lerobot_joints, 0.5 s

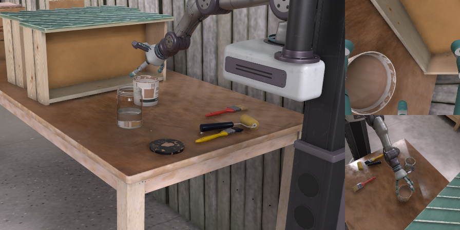R joints 3 89 49 -18 60, 729 -29 147, 87 -4 -50, 21 -87 44, 119, tips 0 -69 123, 59 34 123, -59 34 123. Torso joints 743. Camera -637 923 524, 74 -59 -32, -62 -79 3
{"j1.pos": 2.6, "j2.pos": 89.3, "j3.pos": 48.8, "j4.pos": -18.5, "j5.pos": 59.8, "grip.pos": 100, "thumb_x.pos": 0.0, "thumb_y.pos": -68.6, "thumb_z.pos": 123.2, "index_x.pos": 59.2, "index_y.pos": 34.2, "index_z.pos": 123.3, "middle_x.pos": -59.3, "middle_y.pos": 34.2, "middle_z.pos": 123.3, "t1.pos": 743.0}

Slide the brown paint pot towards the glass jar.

{"j1.pos": 2.4, "j2.pos": 93.0, "j3.pos": 44.1, "j4.pos": -17.4, "j5.pos": 59.8, "grip.pos": 100, "thumb_x.pos": 0.0, "thumb_y.pos": -68.5, "thumb_z.pos": 123.2, "index_x.pos": 59.2, "index_y.pos": 34.2, "index_z.pos": 123.3, "middle_x.pos": -59.2, "middle_y.pos": 34.2, "middle_z.pos": 123.3, "t1.pos": 743.0}
